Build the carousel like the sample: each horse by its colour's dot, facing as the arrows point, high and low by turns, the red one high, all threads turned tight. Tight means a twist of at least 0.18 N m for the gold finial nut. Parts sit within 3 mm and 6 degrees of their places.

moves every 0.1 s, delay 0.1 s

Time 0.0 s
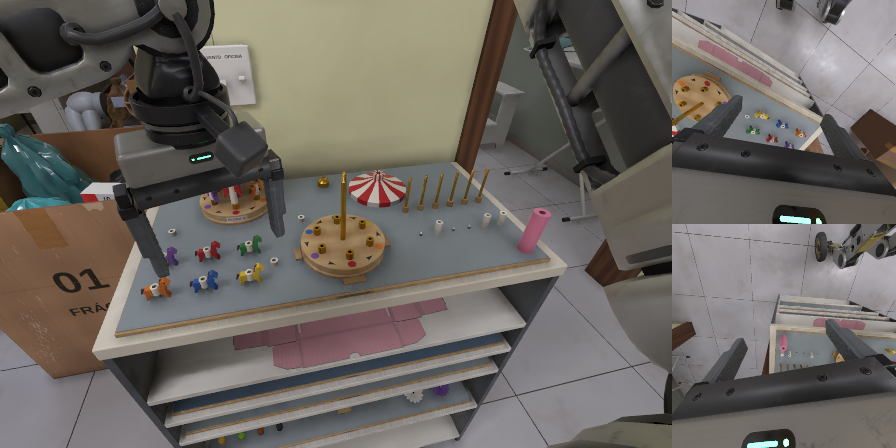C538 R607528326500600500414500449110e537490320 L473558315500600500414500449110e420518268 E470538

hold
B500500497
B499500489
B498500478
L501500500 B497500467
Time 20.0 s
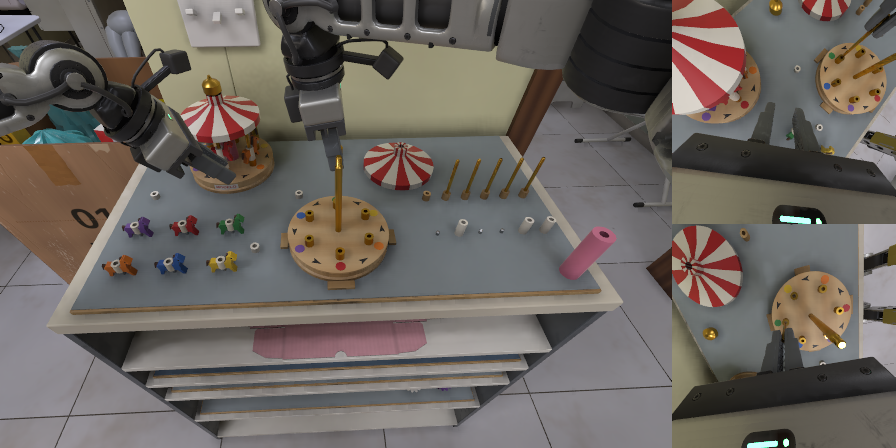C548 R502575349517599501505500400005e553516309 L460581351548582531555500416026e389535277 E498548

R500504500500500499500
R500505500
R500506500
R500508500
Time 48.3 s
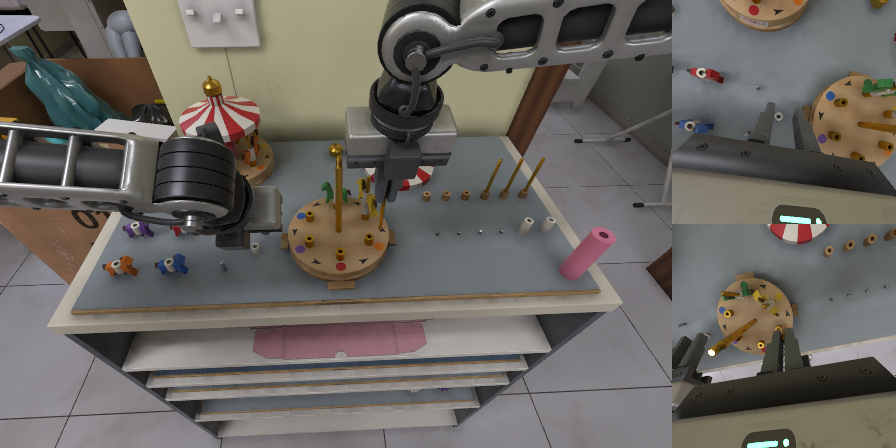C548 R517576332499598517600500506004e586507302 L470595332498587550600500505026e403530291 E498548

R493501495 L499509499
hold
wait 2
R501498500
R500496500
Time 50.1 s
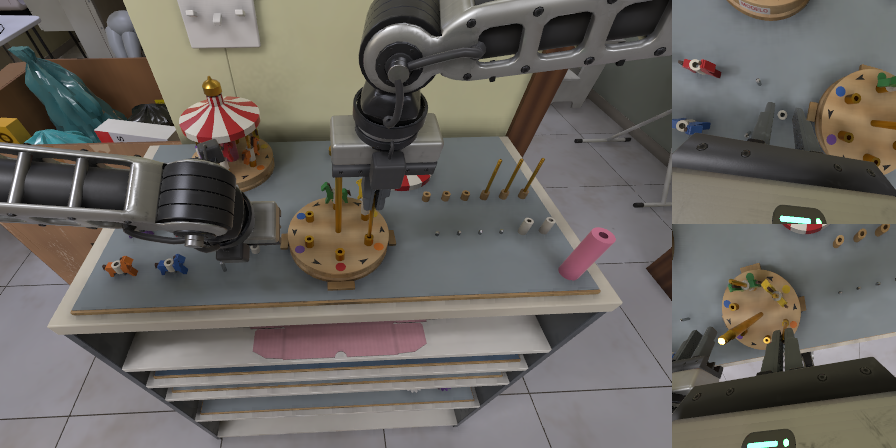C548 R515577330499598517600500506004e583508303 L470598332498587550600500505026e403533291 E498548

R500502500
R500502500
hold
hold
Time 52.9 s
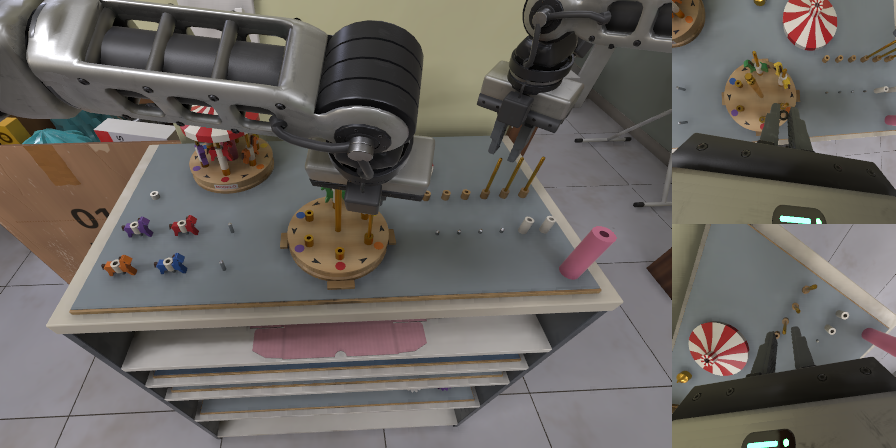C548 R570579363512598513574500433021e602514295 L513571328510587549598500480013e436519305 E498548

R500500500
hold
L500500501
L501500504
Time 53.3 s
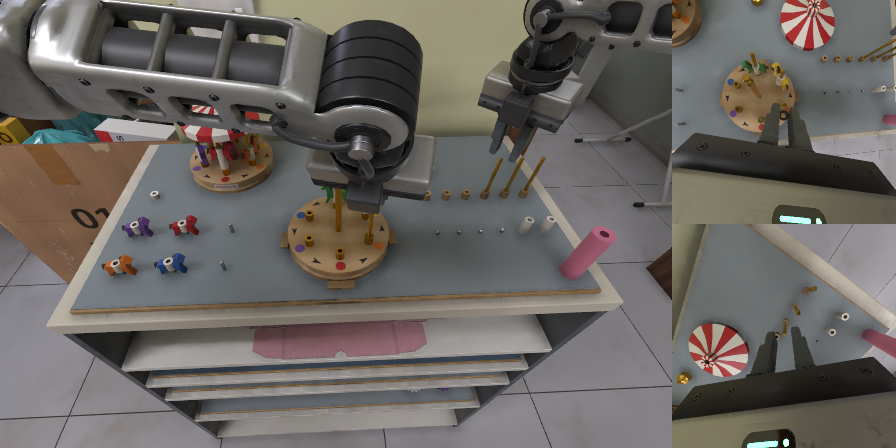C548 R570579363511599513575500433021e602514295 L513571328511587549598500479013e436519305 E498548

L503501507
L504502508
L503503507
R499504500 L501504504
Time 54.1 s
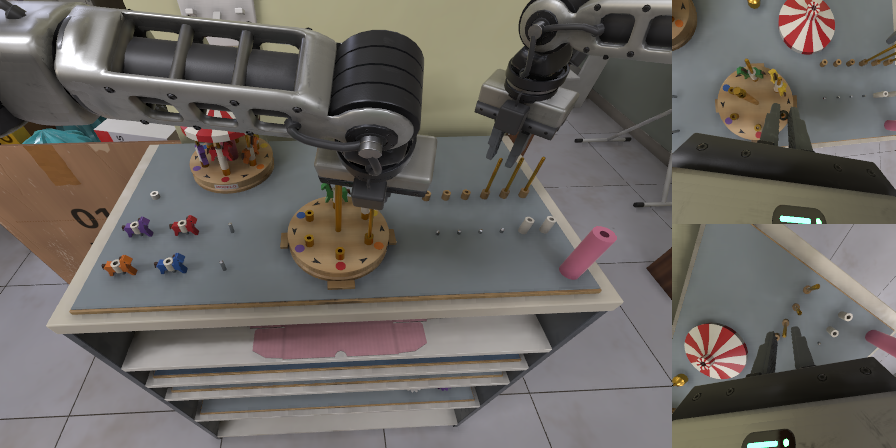C548 R570583362511599513575500433021e602516295 L515574331510587549598500479013e437522305 E498548

R500508500 L500523500
R500506500 L500529500
R501505499500500500479 L500532499
R500501500 L500527500
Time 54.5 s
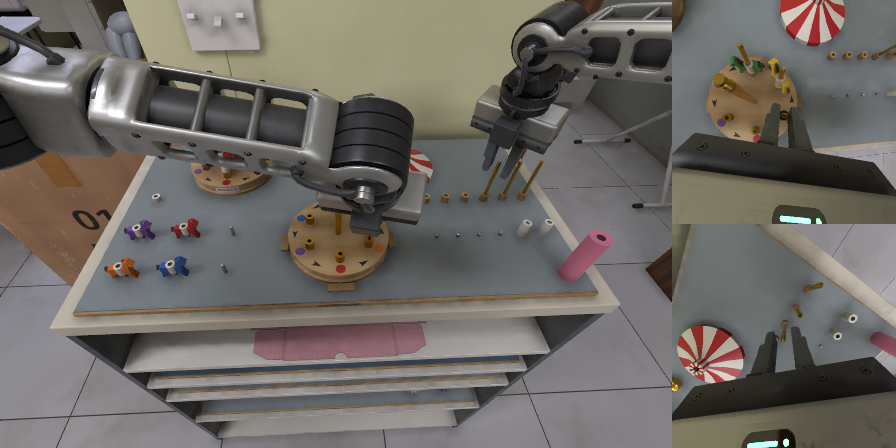C548 R570588362512598513575500433020e602518296 L515585331510587549598500479013e438527305 E498548

R500499500 L500520500
R500493500 L500512500
R499486500 L500506500500500500510
R496479499
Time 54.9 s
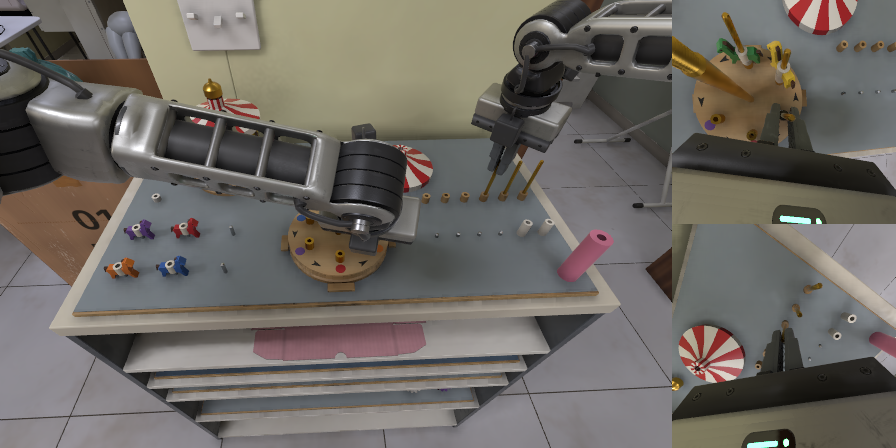C548 R570586362511598513575500433005e602517295 L515593331510587549598500479013e438532305 E498548

R491475498
R478471496 L500495499
R464471492 L499490497500501500500
R455472489 L495490490501505500500
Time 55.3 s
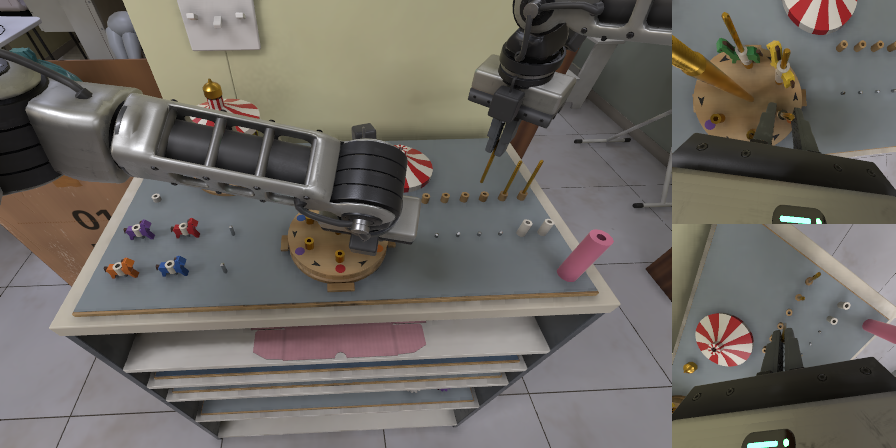C548 R561573360511598513575500433005e599511296 L515591331511587549598500479023e438531305 E498548

R451474487e476483508 L490493482500512500500
R450476486e473483508 L477495477500522500500e458490491
R450478486 L464495477500531500500
R453481487 L458496483500536500500
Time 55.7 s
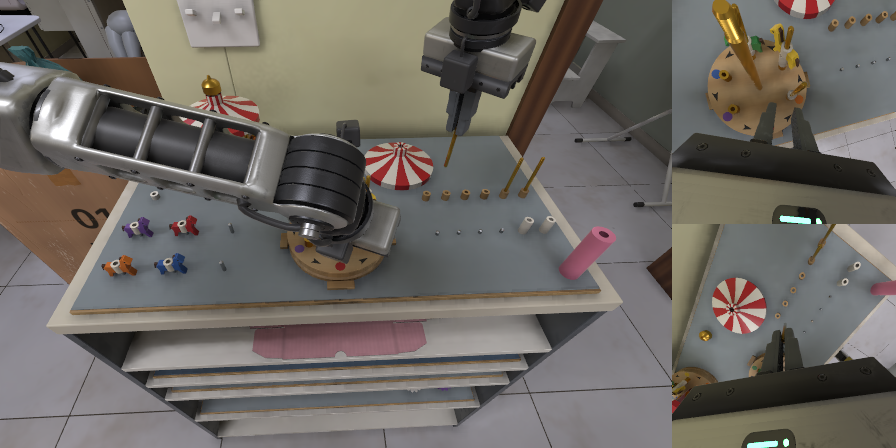C548 R543563355512598513575500433005e591505299 L508587323522586545590500457023e429528304 E498548

R457485488 L459497490499537501500e436485467
R461488489 L461498496499535501500e446483465
R464491489500501500500 L465498499500532500500e457489467
R466493490 L466498500500530500500
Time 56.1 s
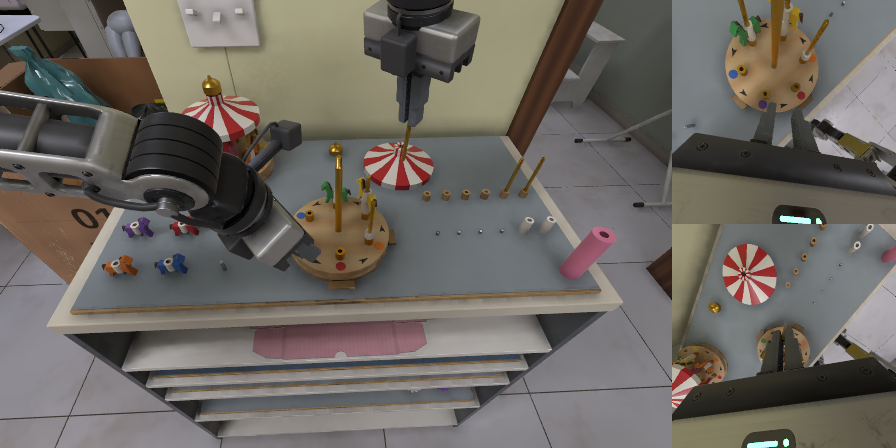C548 R523556349512598513574500433005e577500302 L489586319542587526552500415023e398521287 E498548

R465495491500503500500 L465499501500529500503
R461499490500507501500 L461499502500528500500
R456504489500510501500 L456499503500528500500e479515475
R456515490500512500500 L451499503500521500500e478517472
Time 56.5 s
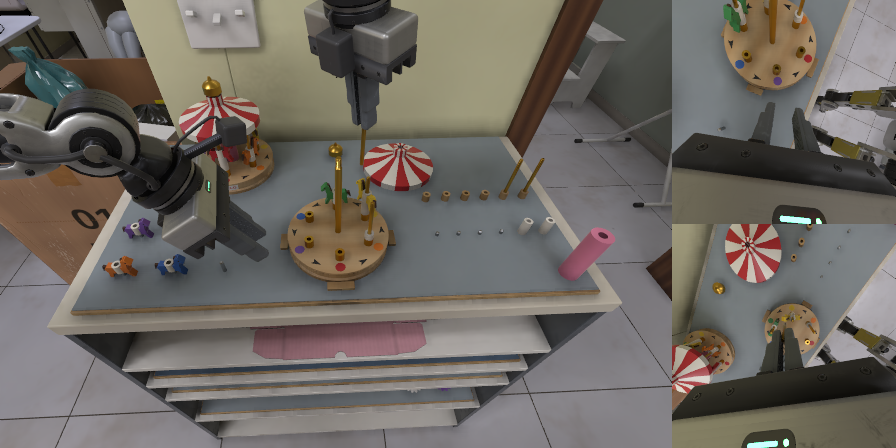C548 R509555345512598512569500428005e567499304 L475586320549587510520500402026e389522278 E498548

R458527492500513500500 L446500502500511500500e479509468
R467536495500511500500 L444501502
R479540497500507500500 L444502502
R490532499 L444503501
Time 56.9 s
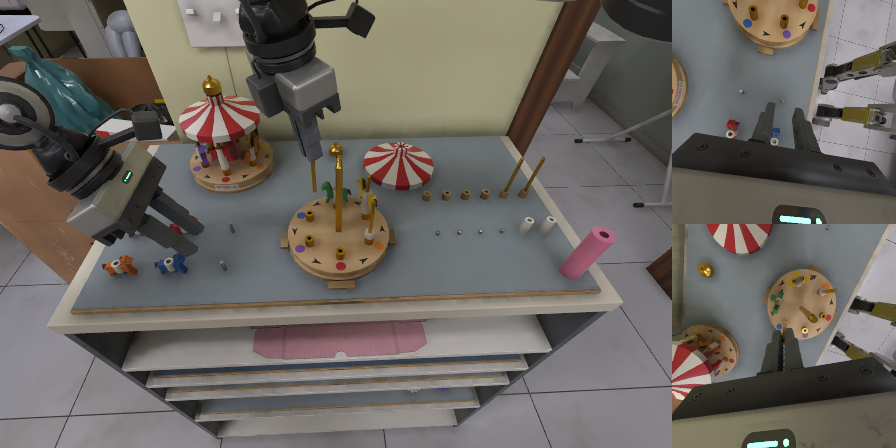C548 R493567342515598510556500417005e551504306 L452585321550586503505500400026e381526265 E498548

R497522500500501501500 L444505500
R499511500 L449507498
L456509496
L469511497
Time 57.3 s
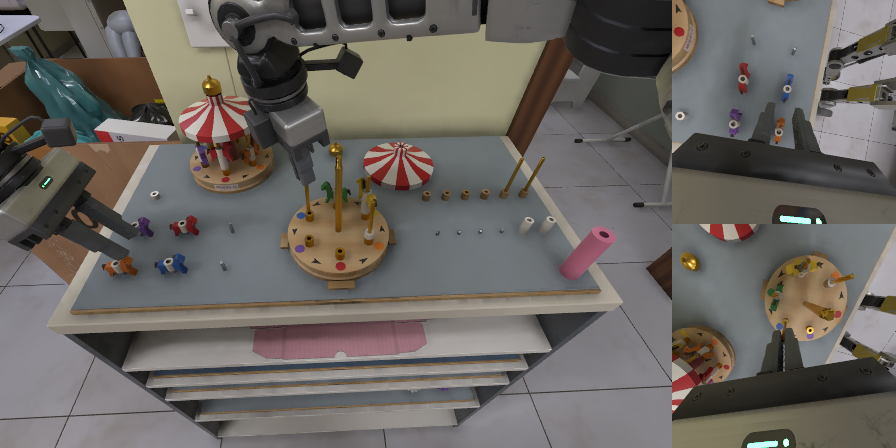C548 R491575342514599509555500416005e548509307 L429588320550586502505500400026e376528253 E498548

L483511498
L493507499
L498503500
hold
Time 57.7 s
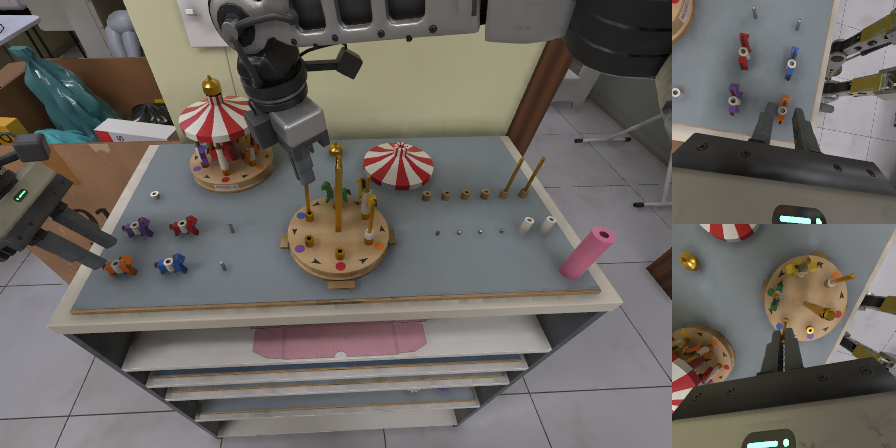C548 R491575342514599509555500416005e548509307 L422591319550587502505500400026e375529250 E498548

hold
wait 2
R501501500 L501504500
R501503501 L501509500
R500505501 L501513500
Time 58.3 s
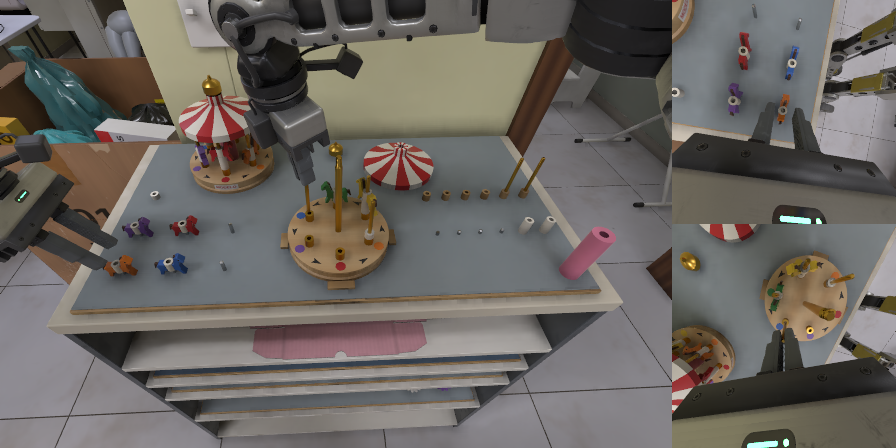C548 R491575342514599509555500416005e548509307 L422592319550587503505500400026e375529250 E498548

R499506500 L500514500500499500500
R500508500 L500512500
R500510500 L500510500
R500507500 L500507500
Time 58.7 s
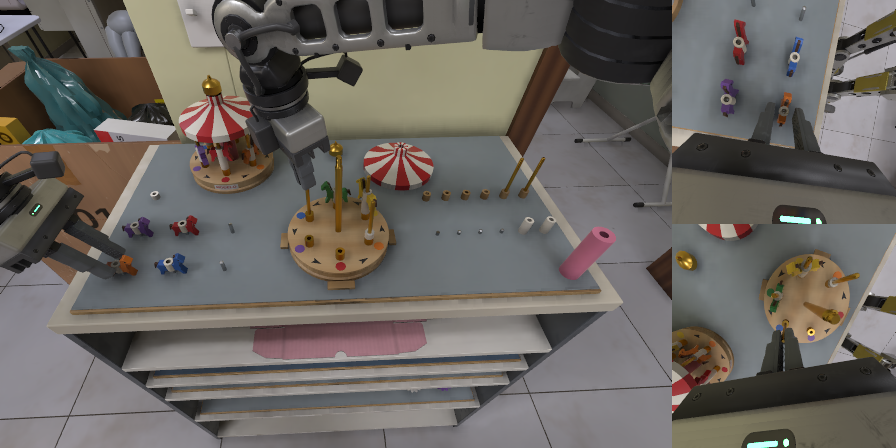C548 R492578342514599509555500416005e548510307 L423598319550587503506500400026e376531251 E498548

R500503500500500500510 L500504500500500500474
R500501500 L500502500
hold
hold
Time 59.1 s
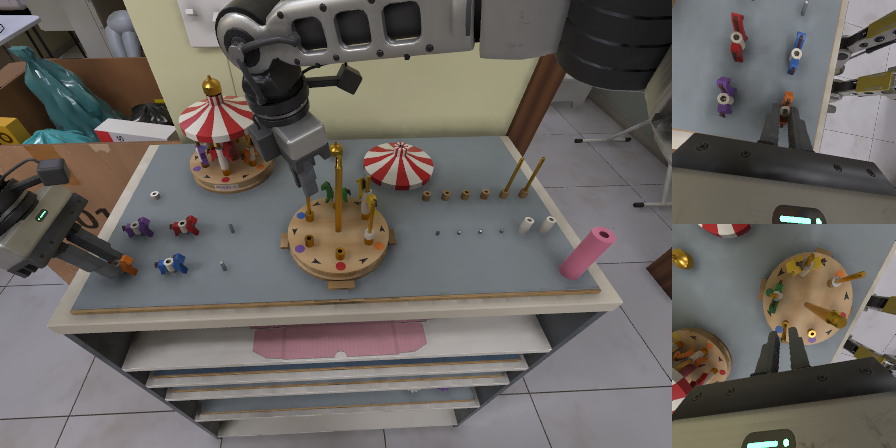C548 R491580342514599509555500416015e548511308 L423600319550587503506500400012e376531251 E498548

R500499500 L500499500
R500493500 L500494500
R501487501 L500487500
R506481505 L502480500
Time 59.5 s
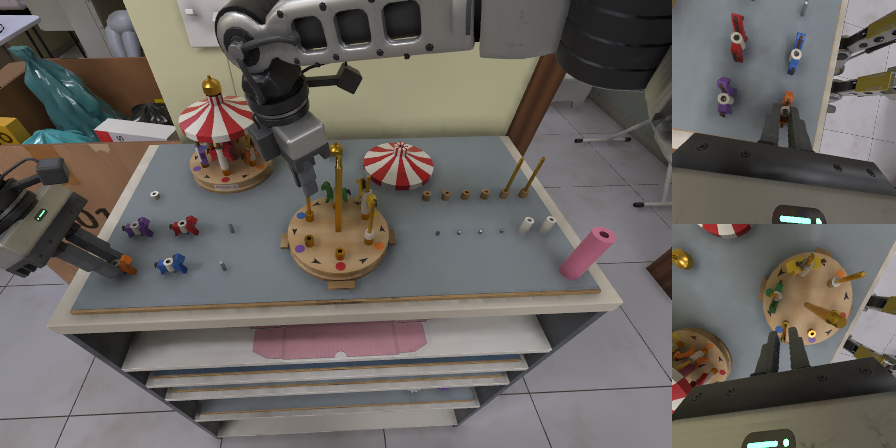C548 R491579342514599509555500416015e548511307 L423599319550587503506500400012e376531251 E498548

R513478509 L507477501
R527481515501500499500 L521477501e501493506
R540487518 L537480502e502493512
R549495516502500497500 L548483503500497500500e506494517
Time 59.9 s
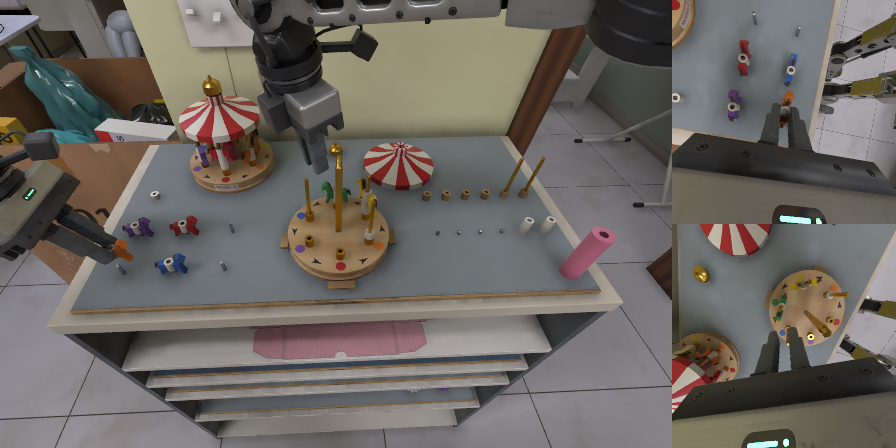C548 R497571346515598510555500416015e553507307 L427590319550587503506500400012e376529251 E498548

R553503510503500494500 L554485503500493500500e507495520
R553508503505500492500 L555486503500488500500e507493520
R553512498506500491511 L555488502500483499500e510493523
R553515495506500490500 L555488502500479499500e513490526
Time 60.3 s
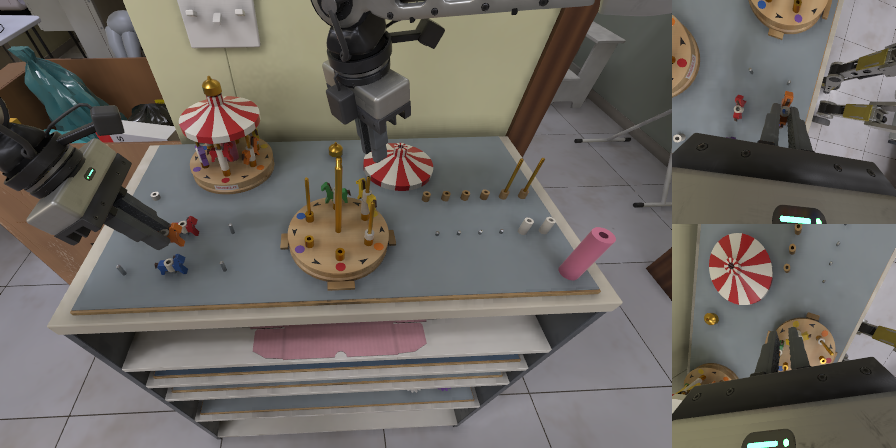C548 R519571351522597515555500416015e568504306 L448583321549587508515500401012e378526259 E498548

R552517493506500490500e529495491 L555487503500476500500e518488532
R551518491505500491500 L554486503500474500500e525486538
R550519490505500492500 L554486503500473499500e533483542
R550520489504500493500 L554487503500473499500
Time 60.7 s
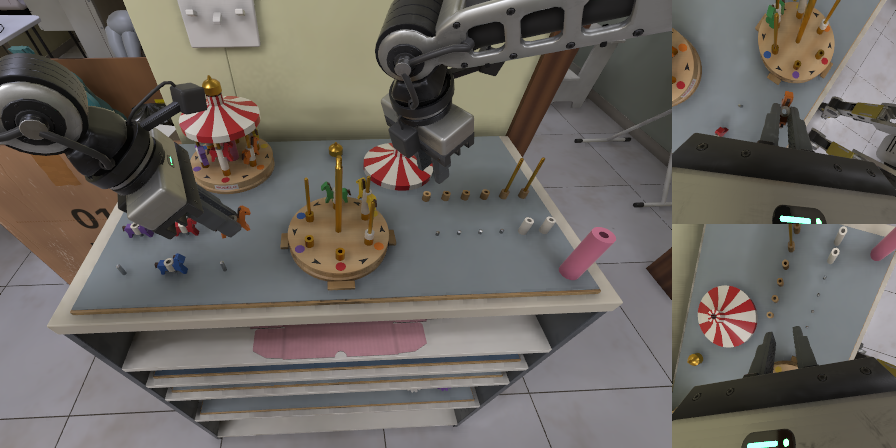C548 R541578348535591523555500417026e581503302 L472578322543587523547501412012e386521273 E498548

R549520489503500494500e535514488 L553487503500474499500
R549520490502501497500e541523485 L553487503500475499500
R548519491e542524481 L553489504500477499500
R544516494e535520480 L550491504500481500500
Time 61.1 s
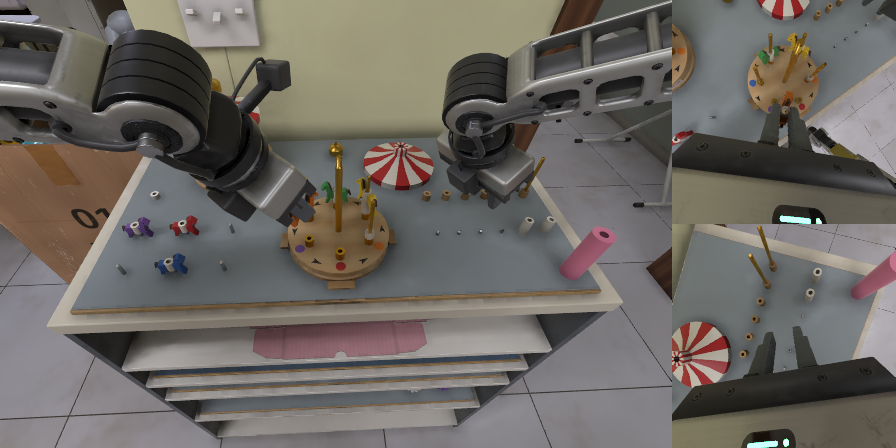C548 R563587344541587527555500416026e597508297 L494572324532587538576500435012e406514292 E498548

R537514495e530519480 L543495504500485500500
R526510497e522515484 L530499503500491499500
R517505499e511507491 L518502502500495499500
R507502500 L507502501
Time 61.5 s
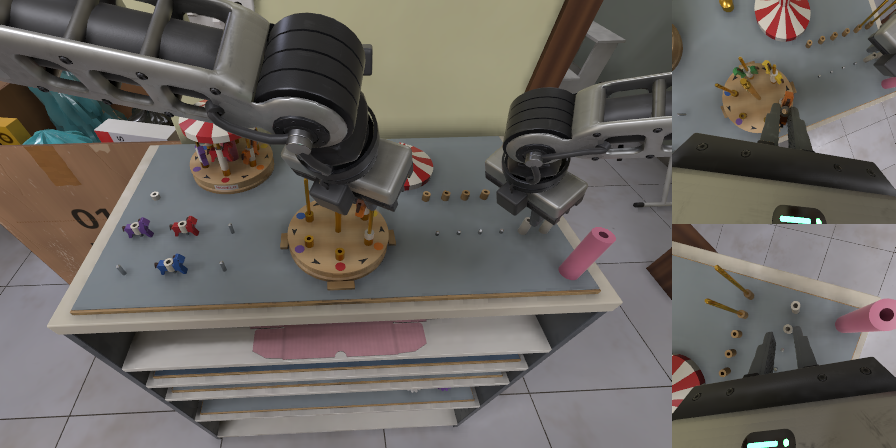C548 R579593342541587527555500416026e610516288 L513570326523587545589500454012e430510302 E498548

L502501500
hold
hold
L500500504
L500501509
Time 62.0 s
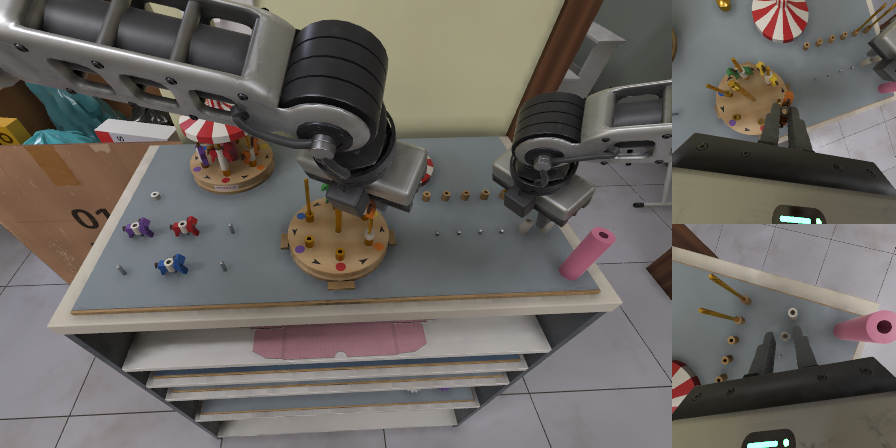C548 R580594342542587527555500416026e611516288 L515571326523586545589500454012e431511302 E498548

L500503510
L500504508
L500506505
L500508503
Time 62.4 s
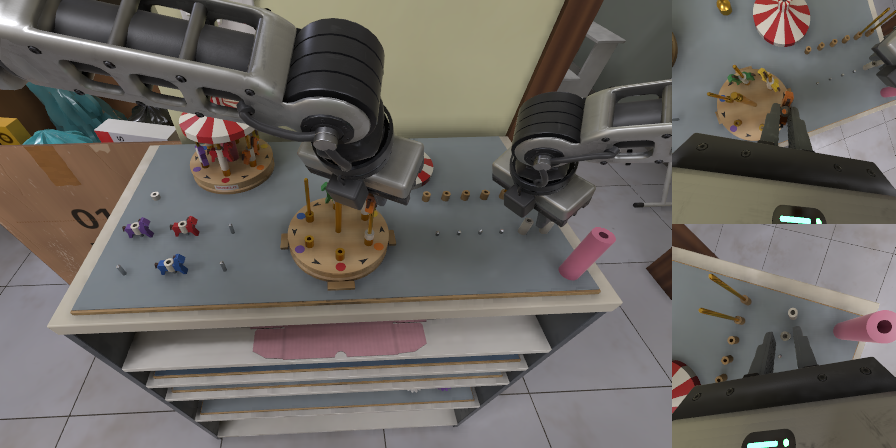C548 R580594342542587527555500416026e611516288 L515572330523586545589500454012e431512303 E498548

R500504500 L500509501
R501507500 L500509500
R501509501 L500514500
R500510501 L500520499
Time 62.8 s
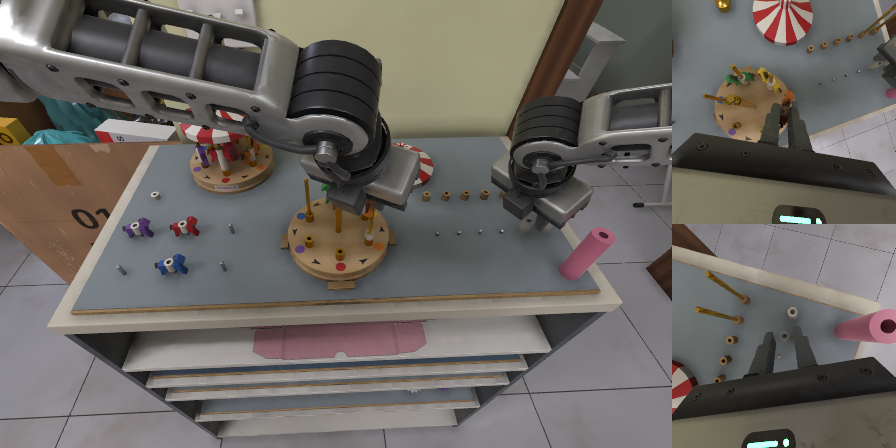C548 R581595342542587527555500416026e611517288 L515575330523586545589500455012e431514303 E498548

R500510500 L500524500
R500508500 L500526500
R500505500 L500523500
R500503500500499500474 L500518500
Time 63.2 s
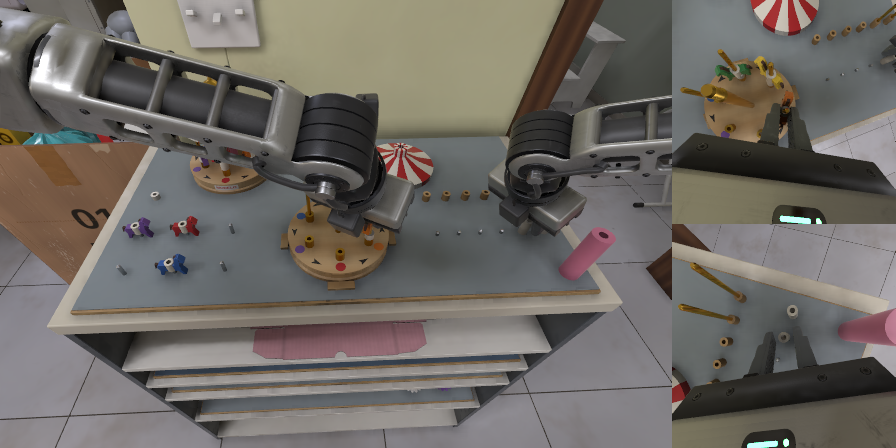C548 R581599342542587527554500416026e610519289 L515586330523587545589500454012e432521304 E498548

L500511500
R500499500500500500500 L500505500500499500511
R500493500
R498486500
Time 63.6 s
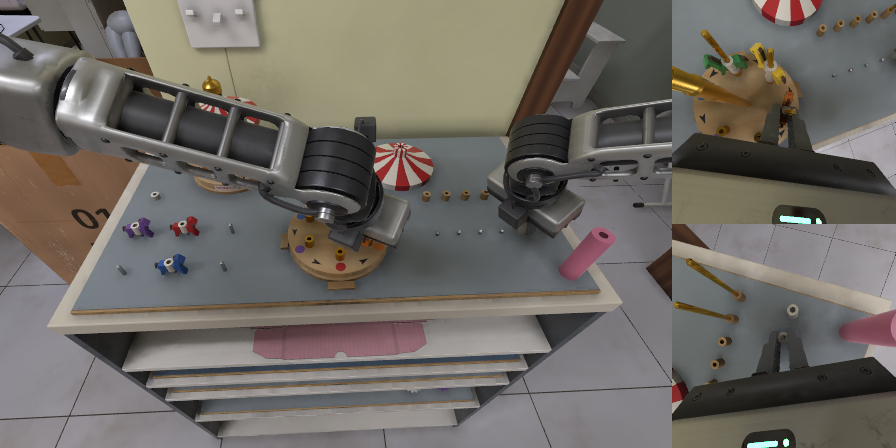C548 R581600342542587528555500416012e610519289 L515590330523586545589500455014e433523304 E498548

R493479500 L500495500
R485475500 L499489499
R470474501 L496487495
R457474502e472484520 L490488490
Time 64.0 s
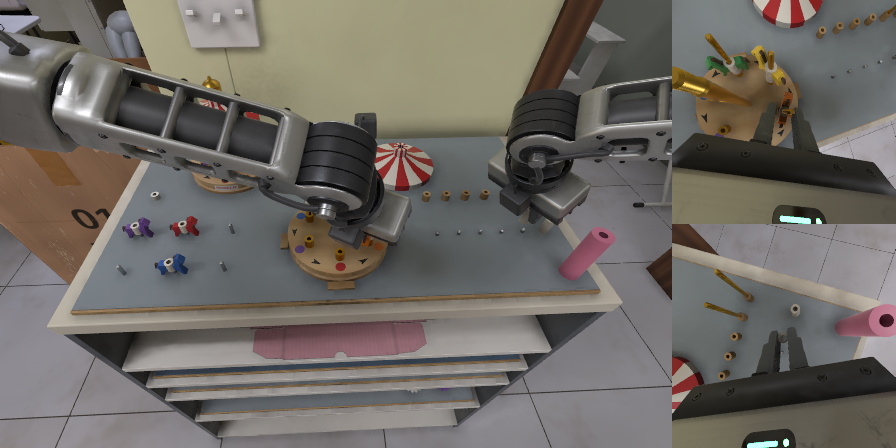C548 R578592342542587528555500416012e610516289 L515588330522586545589500455023e432522304 E498548

R450475504 L476490486e477489493
R448477506500499500500 L462492486e464490488
R447478508500493500500 L452495491e454494482
R446478509500485500500 L448497496e449496476
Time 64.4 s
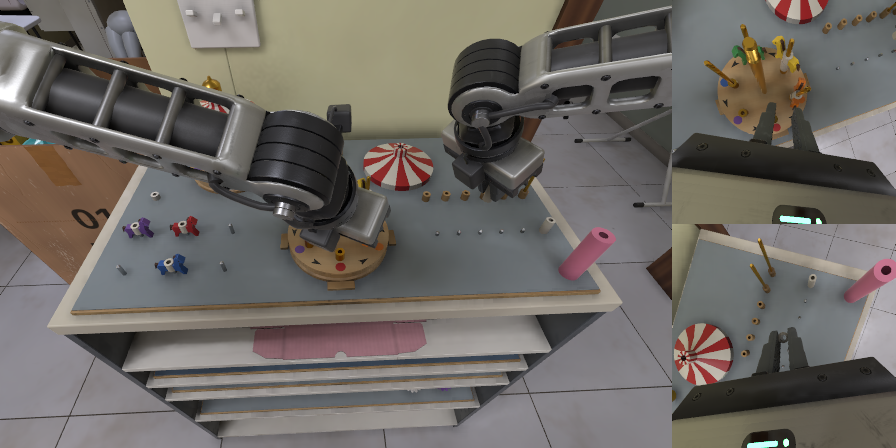C548 R558581343542587528555500417012e596510298 L505584325523586545589500455023e423518301 E498548

R445478510500475500500 L446499500e447498470
R445479510500469500500 L446499501499497501503e453500468
R445480509500472500500 L445499502499487501500e460502469
R445480508500480501500 L443498502498476501500e469501472
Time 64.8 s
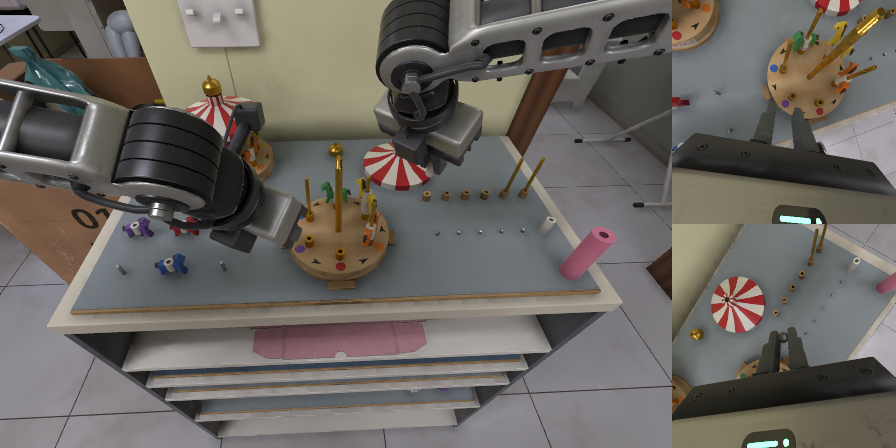C548 R534571347531587539579499439012e583505302 L483583324522587545590500457026e401517289 E498548

R445482506500489501500 L442498501497467501500e476499476
R445486502 L441498499496460501500e484499481
R446492495 L441497497496457500500e485500481
R449498487 L443495495497459500500e485500480
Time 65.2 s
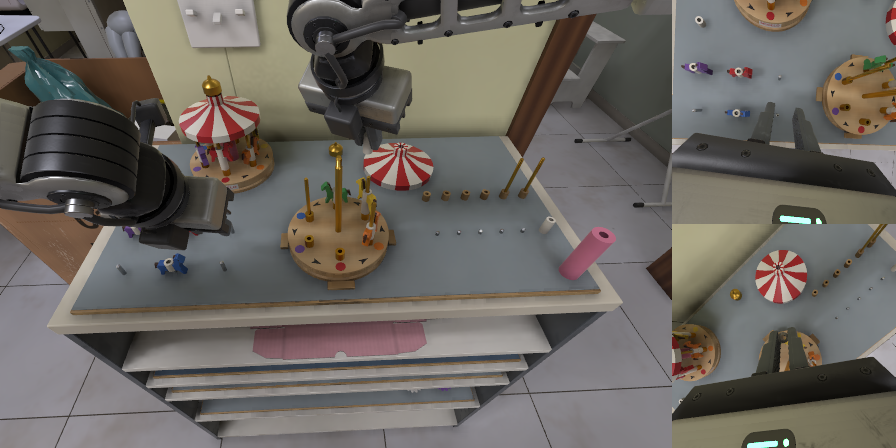C548 R511564349522587544589500455012e566503305 L458582324500589546600500500026e390517278 E498548

R458507479 L449495493497466500500e485501479
R469513476 L458495493498474500500e488502481
R482514481 L471496495499484500500
R491512488 L482498496499492500500
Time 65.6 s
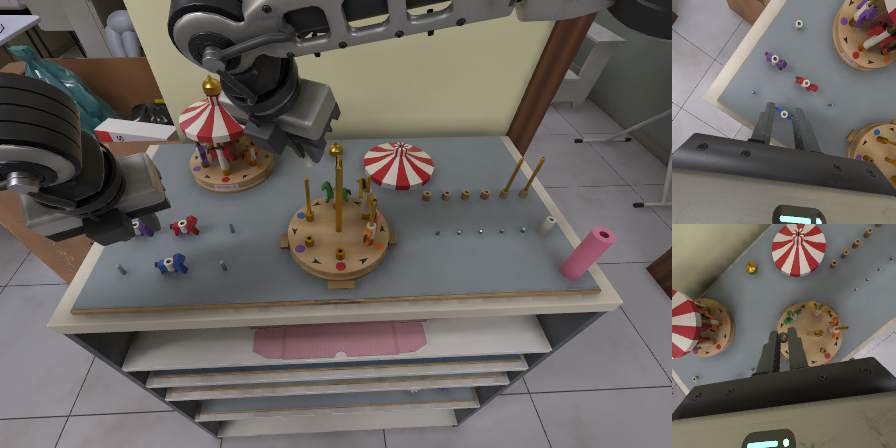C548 R492566341522587545589500455012e550504306 L436580321479590538587500549026e384518269 E498548

R497507495500500500500 L492499498
L498500500500499500500
R501500500 L500500500
hold
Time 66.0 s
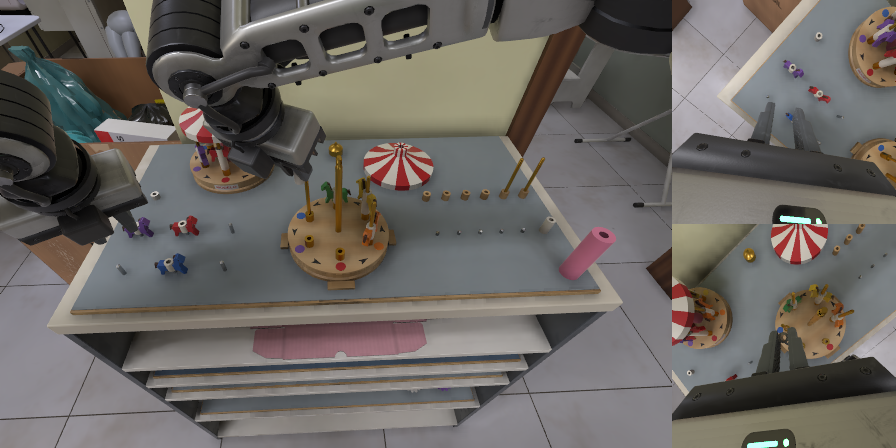C548 R490569338523587545589500455012e548505306 L431579320477591535583500555026e382519265 E498548

hold
R502500505
R503500510
R504502511
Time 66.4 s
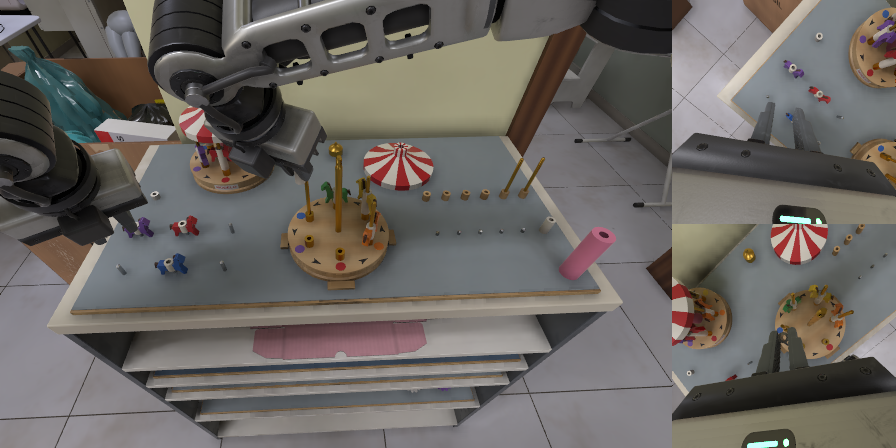C548 R491569339523587545589500455012e548505306 L431579319477591535583500555026e382519265 E498548

R503503509
R502503505
R501504502
R500506501
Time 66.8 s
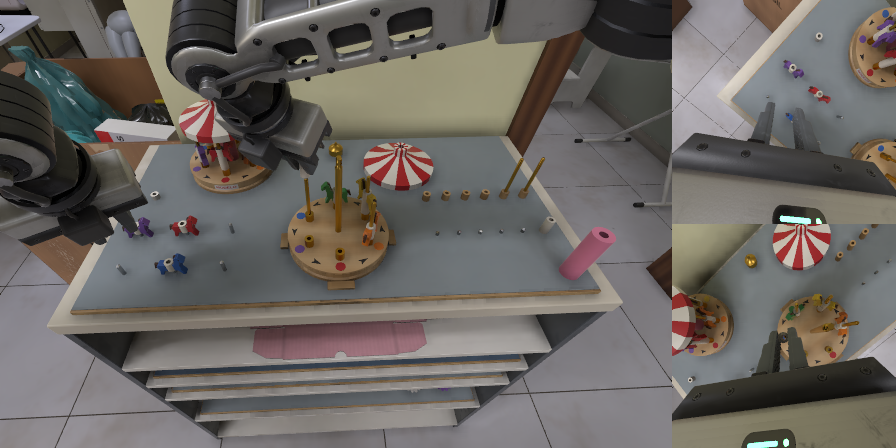C548 R492570342522587545589500455012e549506306 L431579319477591535583500555026e382519265 E498548

R500508500
R500515500
R500523500
R500529500
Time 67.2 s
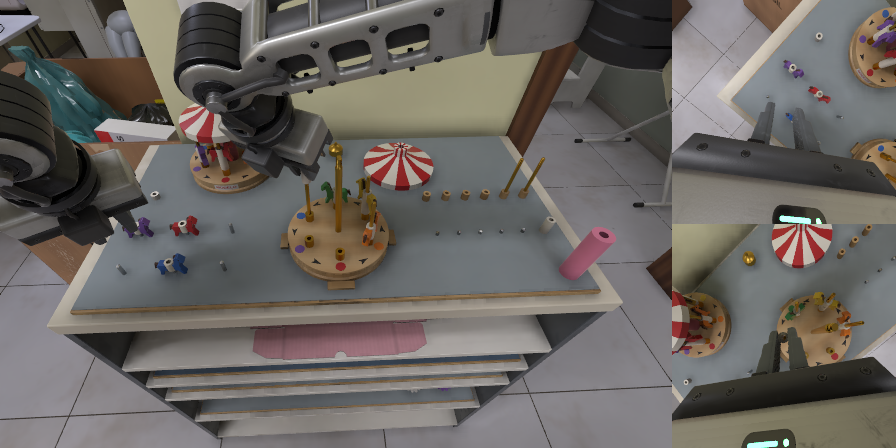C548 R492575343523587545589500455012e548510307 L431579319477591535583500555026e382519265 E498548

R500530500
R500527499
R500521500
R499513500
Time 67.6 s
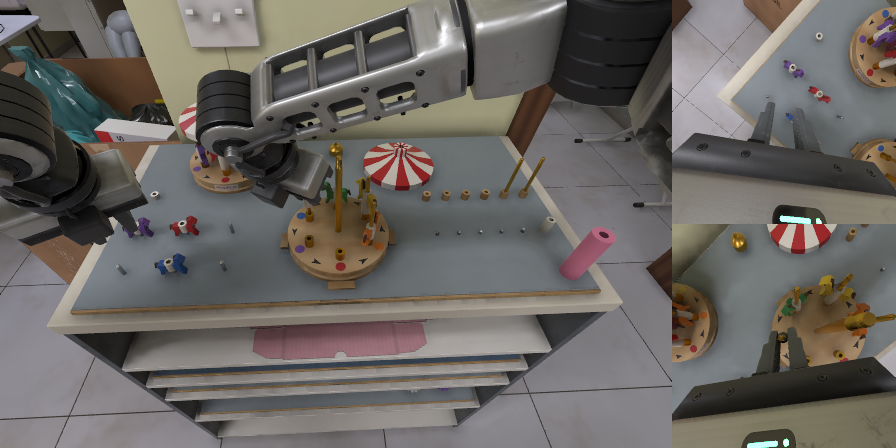C548 R492586342523587545589500455012e547515308 L431579319477591535583500555026e382519265 E498548

R500506500500500500511
hold
hold
hold
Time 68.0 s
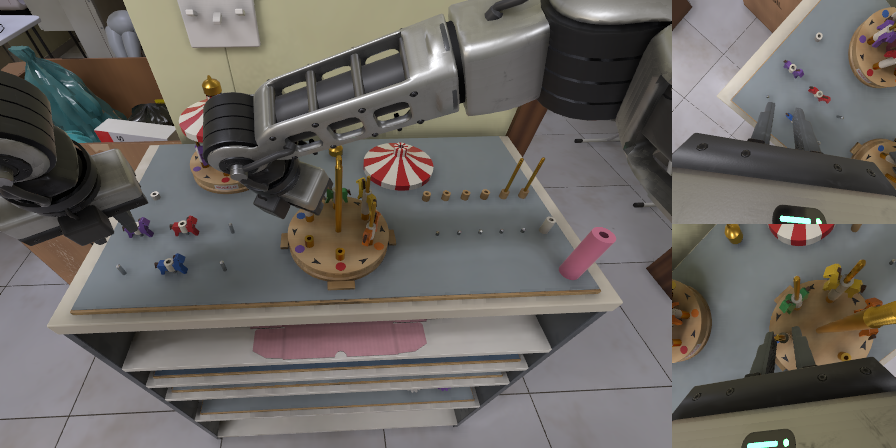C548 R492590343523587545589500455023e546517308 L431579319477591535583500555026e382519265 E498548

R500499500
R500492500
R501484501 L501500500500499500500
R503471506 L503503500500495501500
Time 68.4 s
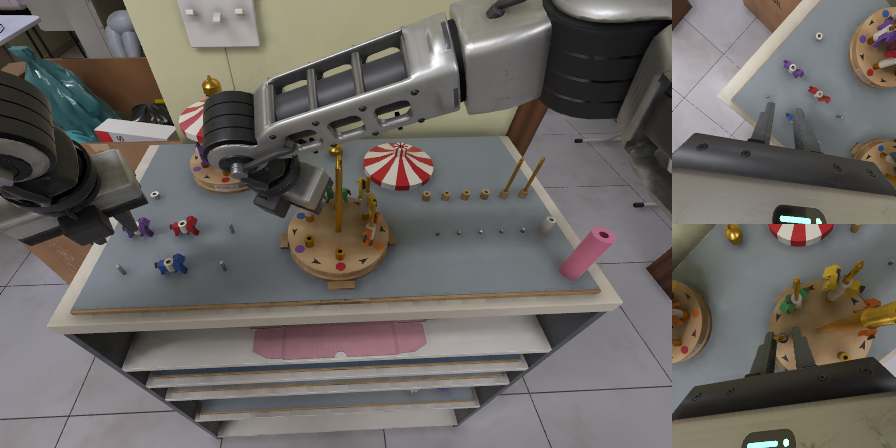C548 R492587343522587545589500455023e547515308 L431579319477591535583500555026e382519265 E498548

R507461513 L505507501501488501500
R517458523 L508511501502477501500
R526463529 L511513501502467502500e527498538
R537474530 L513515501501459503500
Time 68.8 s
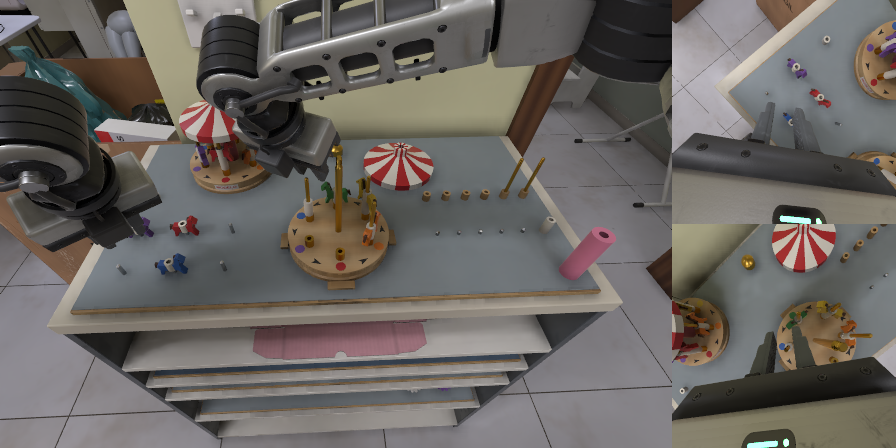C548 R495574348523587545589500455023e551509308 L433582320470590532572500570026e386519272 E498548

R546484525500500500497 L513515501502455504500
R552494518 L512515500502458503500
R555502511e546497493 L511513500501465503500
R555507505498496501500e551500489 L508510500500476502500
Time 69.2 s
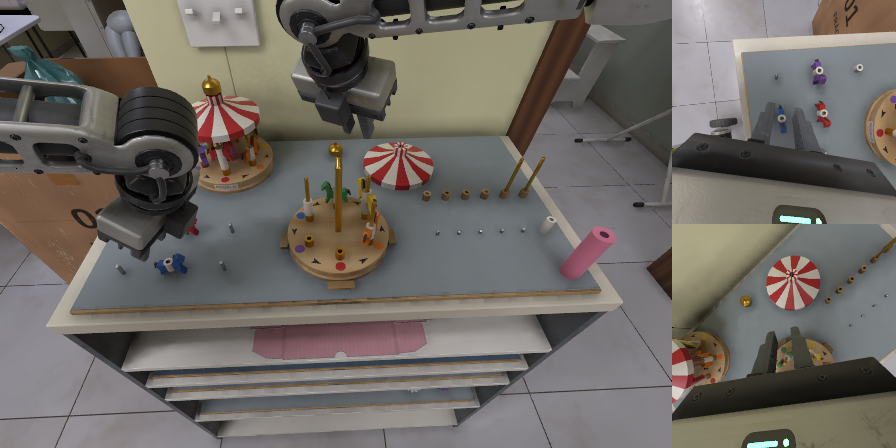C548 R516566359522587545589500455020e572505306 L439589320451587506513500599026e403523291 E498548

R555509501495492502500e554504485 L506508500500485501500
R554511498491486503500e555509481
R553512497488481504500 L501501500
R553512497486478504500 L500500500501500500500
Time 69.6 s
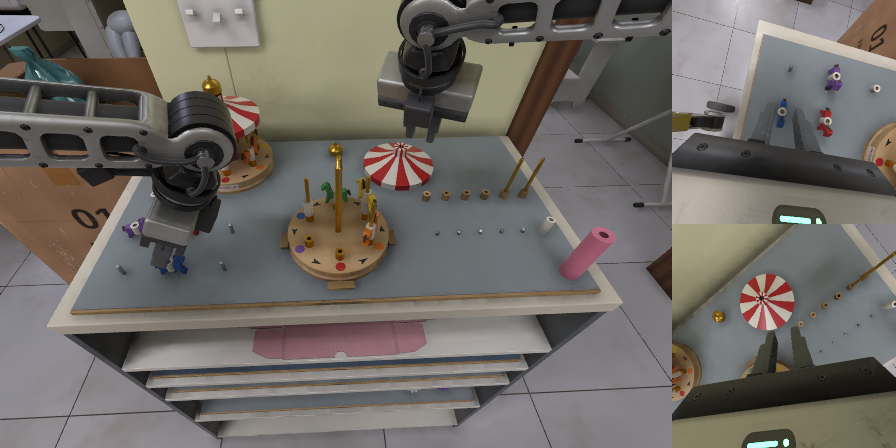C548 R537570360515590540594500466020e589507300 L441592320450586496493500600026e406524293 E498548

R554511498485478502500
R554510500486480501500
R553510502489483500500
R550509505494489500500
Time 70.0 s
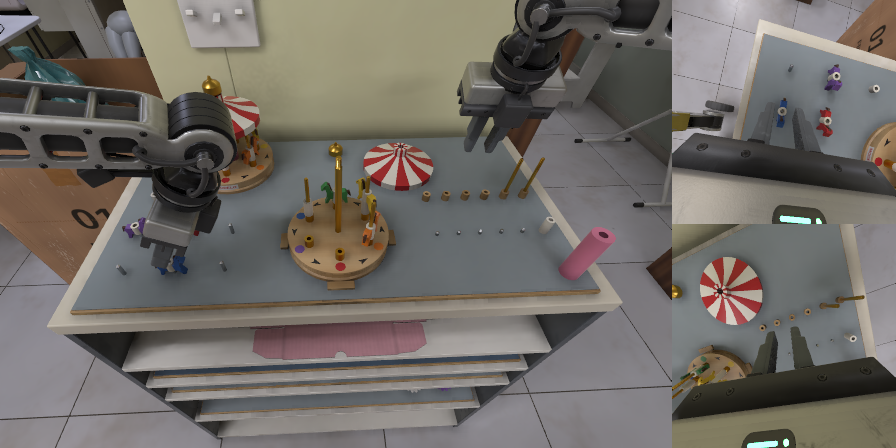C548 R563575360500598521600500499020e608515290 L441592320450586497493500600026e406524293 E498548

R543509508
R529509508
R516508506
R506504503 L500500500
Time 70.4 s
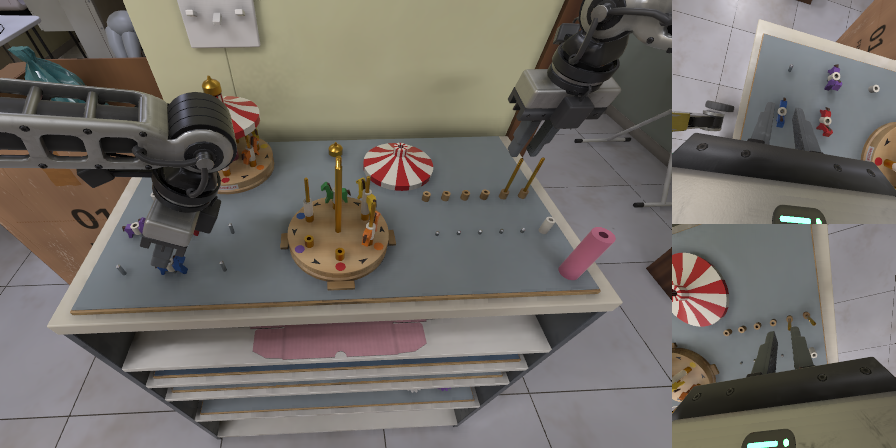C548 R578578362499598518600501506020e610518288 L441592320450586497493500600026e406524293 E498548

hold
hold
hold
hold
R500500500 L500505500
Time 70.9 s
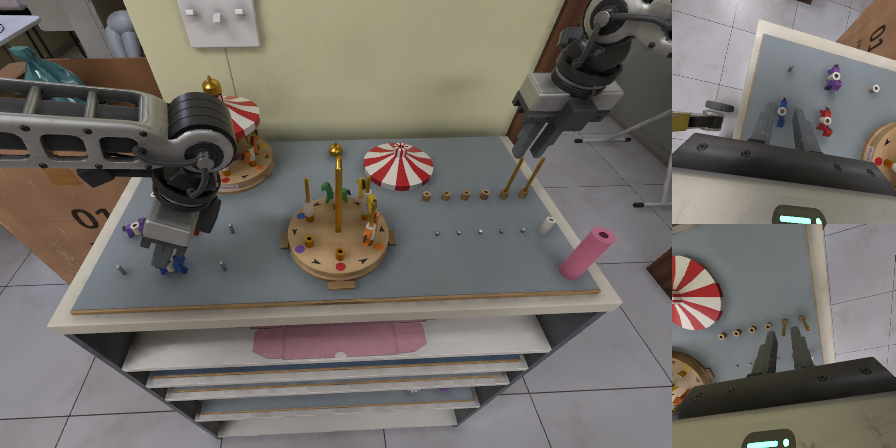C548 R579579363499598518600500505020e611518288 L441592320450586497493500600026e406524293 E498548

L500510500
L500513500
L500513500500501500500
R500500500499500500500 L500512500
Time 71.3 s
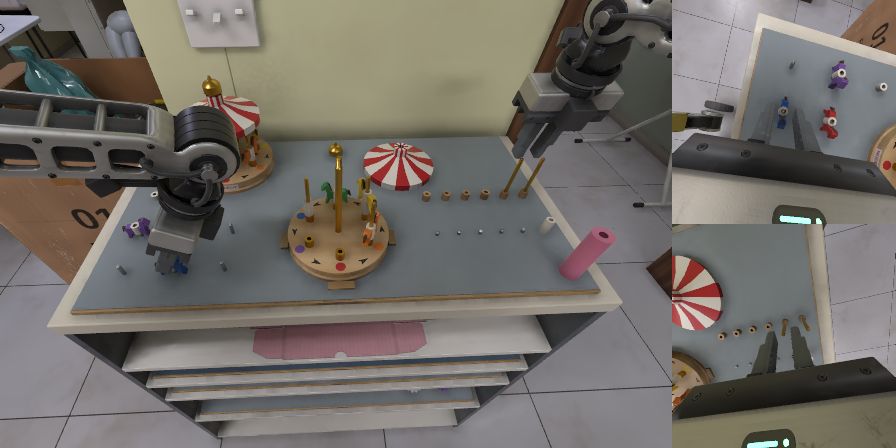C548 R579579363499598518600500506020e611518288 L441596320450586497494500600026e406526293 E498548

L500510500
L500507500
L500504500500500500474
L500502500
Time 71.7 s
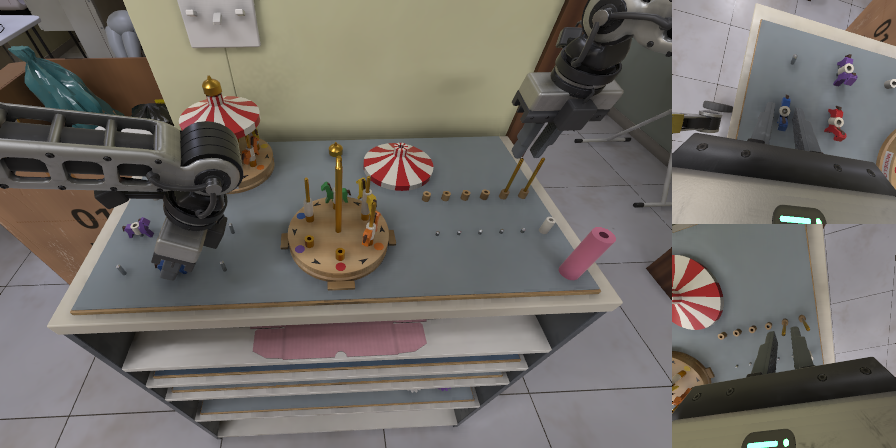C548 R579579363499599517600500506020e610518289 L441600320450586497494500600025e407528294 E498548

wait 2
L500500500
L500495500
L500489500
L500481500500502500500
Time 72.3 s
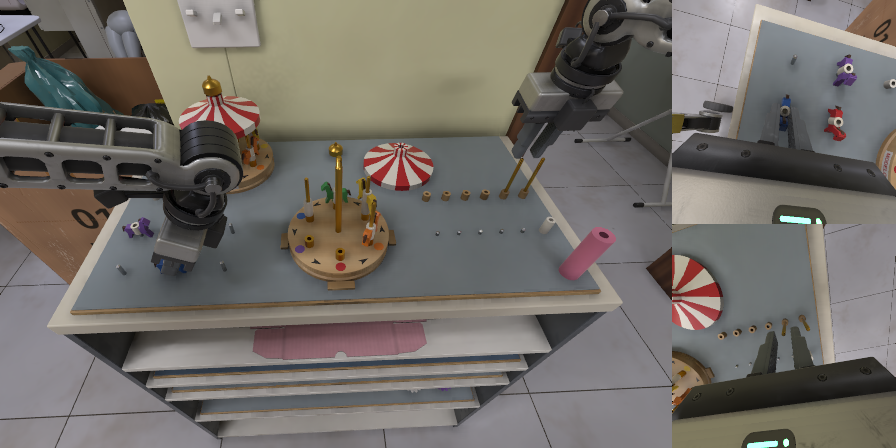C548 R579580363499599517600500506020e610518289 L441598320450586498494500600012e407528294 E498548

L503477501500505500500
L513473506499516500500
L523471510499529500500e509478504
L532473514500541500500
